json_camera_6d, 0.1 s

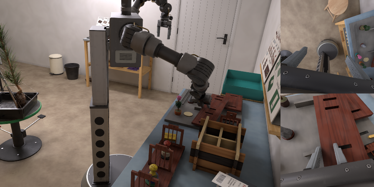R 427 83 1513, 44 50 75, 83 9 -55, 35. L 180 -445 1798, -4 92 40, 58 35 -73, 110. Base. Camera 732, 4 -91 -40
{"right": {"position": [0.427, 0.083, 1.513], "rotation": [0.344, -0.864, 0.368, 0.828, 0.094, -0.553], "gripper": 0.035}, "left": {"position": [0.180, -0.445, 1.798], "rotation": [0.812, -0.202, 0.548, 0.582, 0.348, -0.735], "gripper": 0.110}, "base": [0.000, 0.000, 0.000]}

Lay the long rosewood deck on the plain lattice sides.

{"right": {"position": [0.414, 0.075, 1.521], "rotation": [0.339, -0.866, 0.369, 0.828, 0.088, -0.554], "gripper": 0.000}, "left": {"position": [0.179, -0.445, 1.798], "rotation": [0.812, -0.203, 0.547, 0.582, 0.347, -0.735], "gripper": 0.110}, "base": [0.000, 0.000, 0.000]}
